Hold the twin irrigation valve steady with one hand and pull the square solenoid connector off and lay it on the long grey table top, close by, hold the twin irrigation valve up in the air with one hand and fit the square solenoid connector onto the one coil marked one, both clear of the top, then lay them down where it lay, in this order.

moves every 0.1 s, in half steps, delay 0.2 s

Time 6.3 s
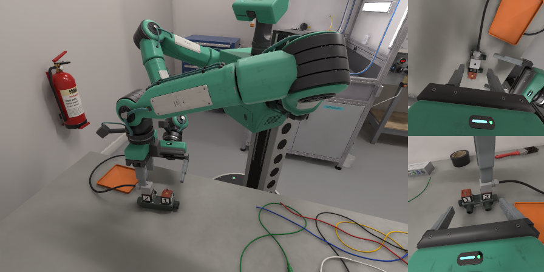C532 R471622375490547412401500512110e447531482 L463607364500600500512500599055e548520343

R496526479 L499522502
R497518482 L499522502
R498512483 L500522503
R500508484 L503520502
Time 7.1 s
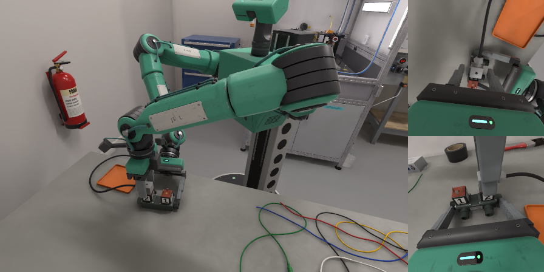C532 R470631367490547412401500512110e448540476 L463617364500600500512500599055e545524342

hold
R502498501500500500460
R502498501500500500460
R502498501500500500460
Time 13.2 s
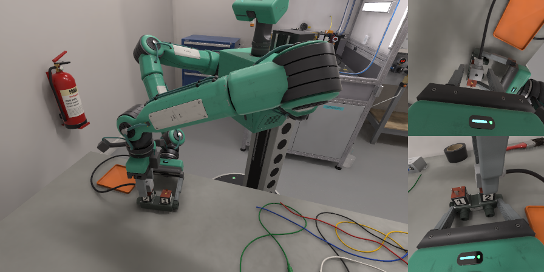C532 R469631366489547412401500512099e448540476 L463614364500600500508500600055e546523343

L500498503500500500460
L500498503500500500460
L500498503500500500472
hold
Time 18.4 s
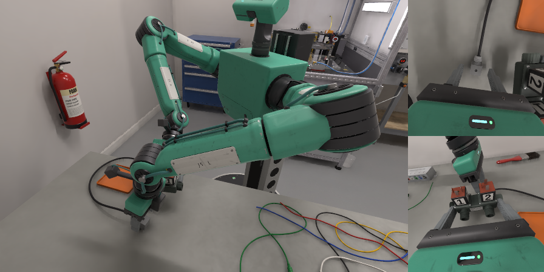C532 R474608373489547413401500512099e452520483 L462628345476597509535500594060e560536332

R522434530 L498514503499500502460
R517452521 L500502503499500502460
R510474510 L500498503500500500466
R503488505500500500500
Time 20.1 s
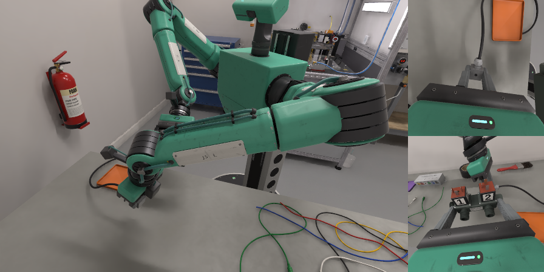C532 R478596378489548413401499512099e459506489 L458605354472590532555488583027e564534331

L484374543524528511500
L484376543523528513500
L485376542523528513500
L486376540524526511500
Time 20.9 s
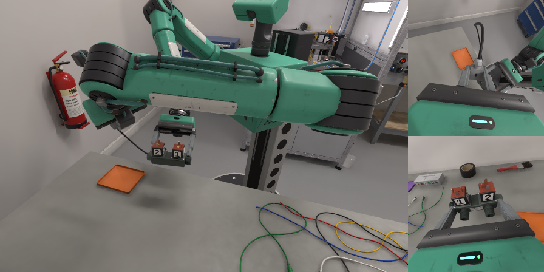C532 R478596378489548413401499512099e459506489 L451554369470569566578477559027e560528334

L508490486501422498500
L510496485500420497500
L511498486500420497500
L514498486501420496500
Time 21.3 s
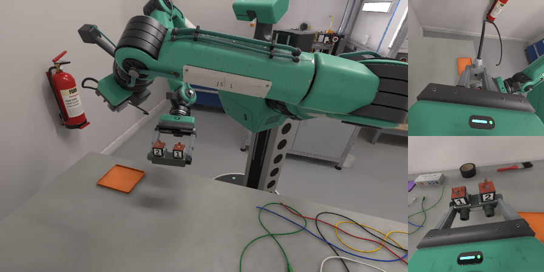C532 R479596378489548413401499512099e459506489 L452550368444568547543475587027e577523334

L516496487501420496500
L517496485499420494500
L521496483499420494500e500382602
L524498483499420494500e486412586
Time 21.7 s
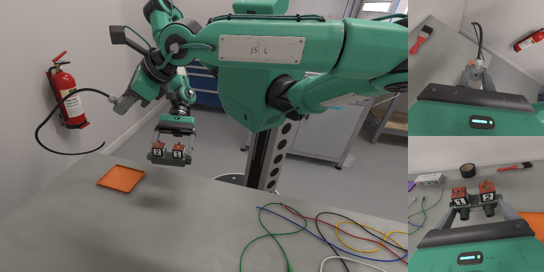C532 R478596378489548413401499512099e459506489 L455550363429570504480474595027e586502347

L527500483501420493500e470452553
L531506486506422489500e458484520
L540518501514430483500e455510492
L549532516524442473500e454528471
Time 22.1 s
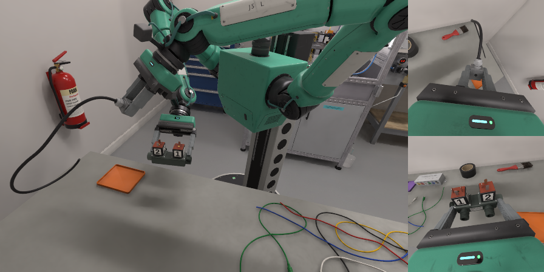C532 R479596378489548413401499512099e459506489 L461551359441574466430476567027e582490359

L557544528535454466500e459550452
L561550539541466464500e466566440
L563550543544472464500e475566444
L563550543546474465500e481548462
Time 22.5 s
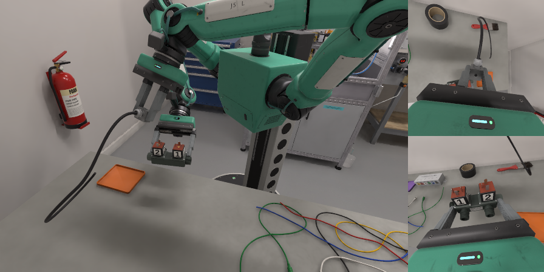C532 R478596378489548413401499512099e459506489 L471558363468588466409481537027e575499351

L558550543543476468500e486534473
L549550541535482472500e486528479
L529546531522490482500
L512538517511496493500
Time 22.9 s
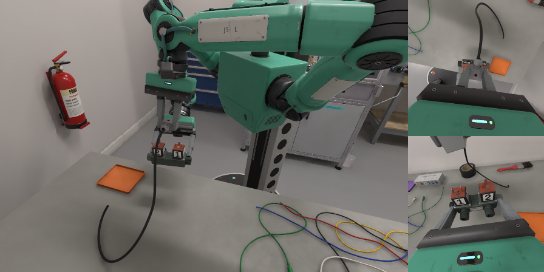C532 R479596378489548413401499512099e459506489 L483569371494599491401496515027e573506344

L504522511
L502506507500500500500
hold
hold
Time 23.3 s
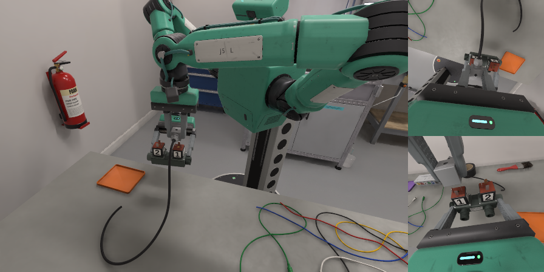C532 R478596378489548413401499512099e459506489 L485576374500600499401500512027e572508343

L503506500
L507514498498500499500
L506512499
L503502502
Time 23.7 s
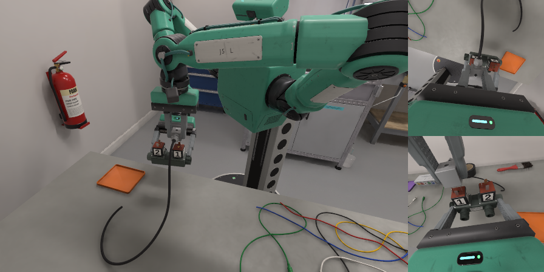C532 R478596378489548413401499512099e459506489 L486577373500600498401501512027e572509343

hold
hold
hold
hold
L502500501499498502500
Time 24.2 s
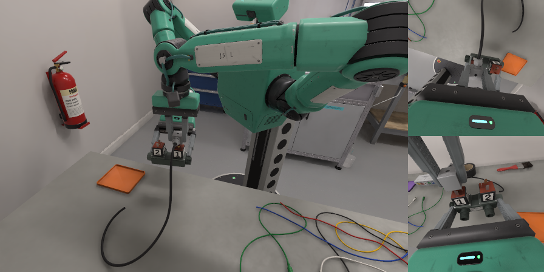C532 R478596378489548413401499512099e459506489 L486578373501600498401501512027e572509343

L502502501497496500500
L503504502
L502506504
L502508504
L500508503
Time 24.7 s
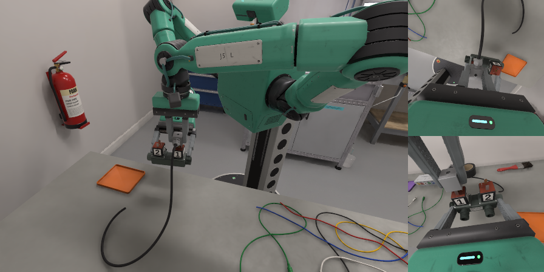C532 R478596378489548413401499512099e459506489 L486579373501600497401501510027e572509343

L500508503
L500510503
L502512504
L502512504
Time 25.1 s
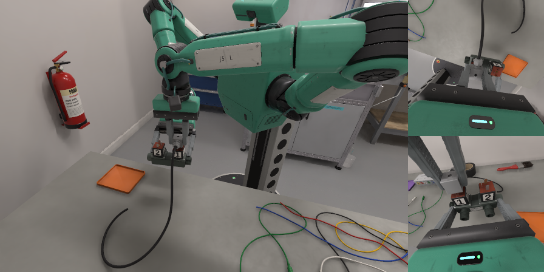C532 R478596378489548413401499512099e459506489 L486581373501600497401501510027e571509343

hold
hold
hold
L502510504504500501500
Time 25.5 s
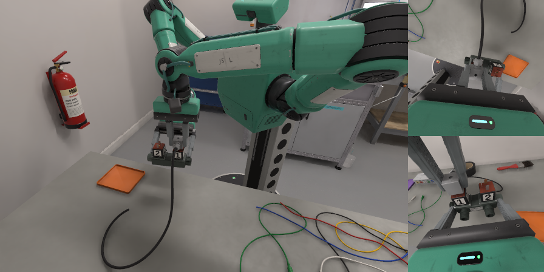C532 R478597378489549413401499512099e459506489 L486582373501600497401501510027e571509343

L503516505508500503500
L503518505508498503500
L503516505
L502514507
hold
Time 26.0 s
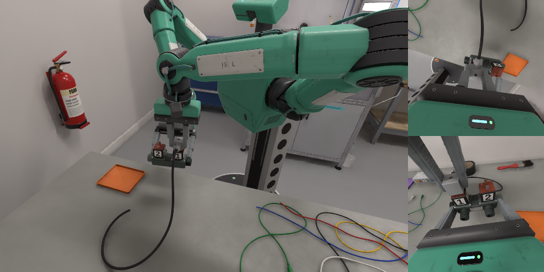C532 R479598378489550414401498511099e460505488 L487583373499600501401498510027e573511341

L501504506
L500494503498500499500
L500488503494500498500e489498504
L499486504494498498519
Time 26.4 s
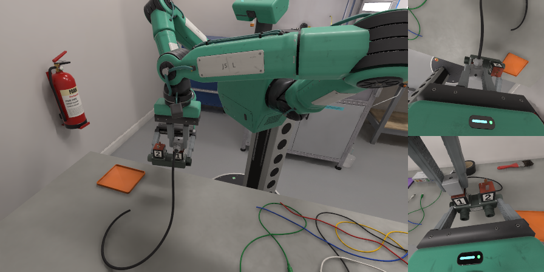C532 R479597378489549414401498511099e459506489 L486583373499600500401499510027e573511341

L499490504
hold
L503496502500500500500
hold
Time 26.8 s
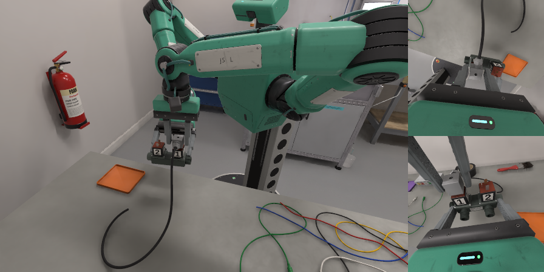C532 R478596378489548413401499512099e459506489 L486581373500600497400500510046e572510342

hold
hold
L500498503
L502496501500500500540
L509490502502504501540
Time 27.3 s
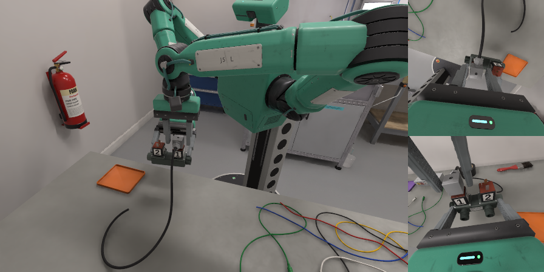C532 R478596378489548413401499512099e459506489 L486580373500600498401500510046e572510342

R500496503498500499500 L513486503504506501540
R503498502497500490500 L513488503503504502528
R506502502495500481500 L506494502501500506500
R508506503494500469500 L502500504501500508500
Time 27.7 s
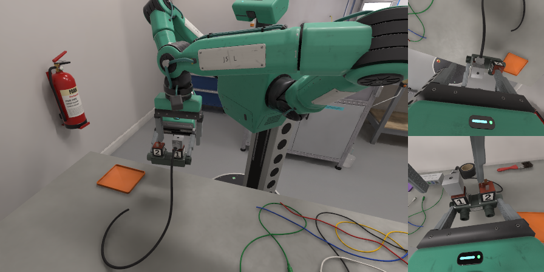C532 R479596378490548413401500512099e458507490 L488579373499600500401500513110e575511341

R510508503492500458500 L503502502501500511500
R514508501491498450500 L506500502502500514500
R518508499491498444500 L508500503502500517500
R521508499490500441500 L506502502502500517500
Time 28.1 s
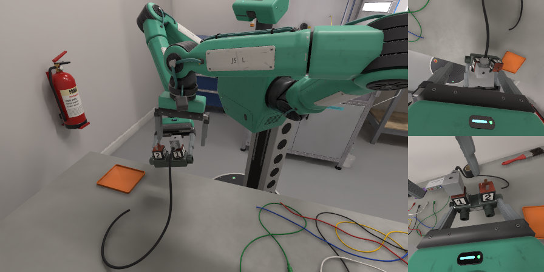C532 R481598378502546411404526512099e444522496 L489579373492600500401492513110e580513339

R523506500490500438500 L506502502502500517500
R523502500490498438500 L506502502502500517500
R523500500490498441500 L506502502502500517500
R523498500491498447500 L506502502502500514500
